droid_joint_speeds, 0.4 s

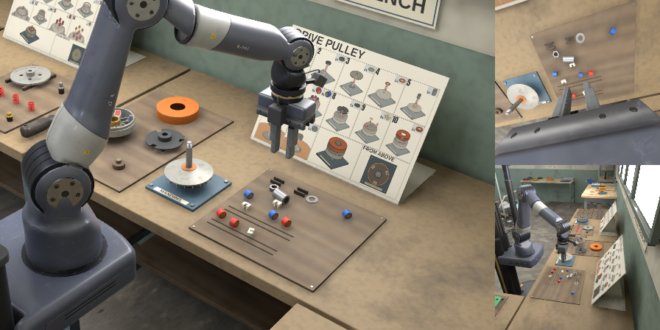R joints 28 30 80 -1 70 -31, 464 -223 161, -1 -1 -100, 6 -100 1, 25. Torso joints 447. Base. Camera -681 -969 1000, 68 49 -54, 61 -79 5

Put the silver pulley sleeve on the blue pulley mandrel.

[-0.23, 0.32, -0.26, -0.36, 0.30, -0.48, 0.69, 0.000, 0.000, 0.000, 0.000]
